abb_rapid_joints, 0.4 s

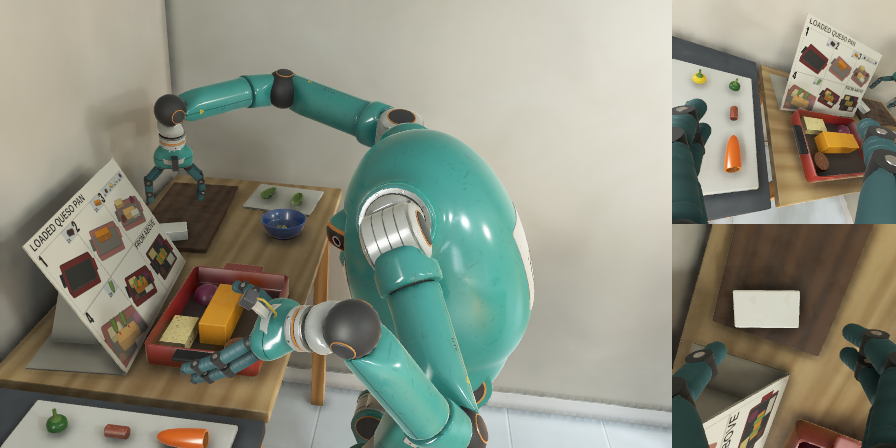R joints 113 51 -82 79 -90 93 25, 596 -178 144, 10 -20 -97, -89 -45 0, 102, tips 0 -60 146, 12 58 147, -12 59 147. L joints -10 38 85 129 -69 86 -87, 271 476 254, 86 -35 -37, -19 -89 41, 126, tips 0 75 145, 12 -74 147, -12 -74 147. Torso joints 432. Base. Camera 2 1232 824, 12 -89 -45, -99 -16 3
T_ROB_R: MoveAbsJ [112.7,50.7,-82.4,78.6,-90.3,92.9,25.1], vmax, fine, tool0;
T_ROB_R: g_MoveTo 101.7;
T_ROB_R: Set_thumb [0.0,-60.3,145.7];
T_ROB_R: Set_index [11.5,58.5,146.9];
T_ROB_R: Set_middle [-11.5,58.6,147.2];
T_ROB_L: MoveAbsJ [-9.5,38.1,84.6,129.3,-69.3,86.2,-87.4], vmax, fine, tool0;
T_ROB_L: g_MoveTo 126.1;
T_ROB_L: Set_thumb [0.0,75.1,145.5];
T_ROB_L: Set_index [11.5,-74.1,146.5];
T_ROB_L: Set_middle [-11.5,-74.1,146.5];
Set_torso [431.8];
Set_base [0.0,0.0,0.0];

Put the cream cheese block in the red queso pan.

T_ROB_R: MoveAbsJ [112.1,47.2,-82.6,65.8,-91.0,92.0,18.6], vmax, fine, tool0;
T_ROB_R: g_MoveTo 102.1;
T_ROB_R: Set_thumb [0.0,-61.1,145.6];
T_ROB_R: Set_index [11.5,58.0,146.9];
T_ROB_R: Set_middle [-11.5,58.9,147.1];
T_ROB_L: Set_thumb [0.0,75.2,145.4];
Set_base [-0.1,0.0,0.0];
